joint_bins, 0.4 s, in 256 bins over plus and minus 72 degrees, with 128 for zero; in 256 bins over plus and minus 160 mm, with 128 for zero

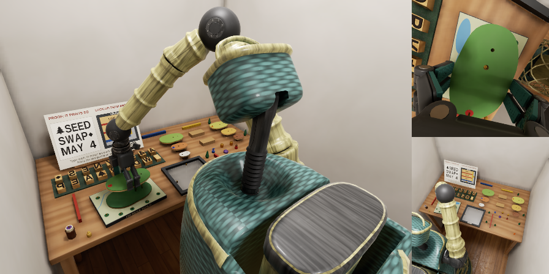R joints 152 -10 38 113 -16 -40 -46, 560 134 102, 0 -2 -100, -99 -10 0, 106. Torso joints 516. Base. Camera -219 348 740, 69 -54 -49, -59 -80 5

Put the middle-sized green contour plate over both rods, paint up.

127 128 129 128 121 128 134 212 128 128 128 128
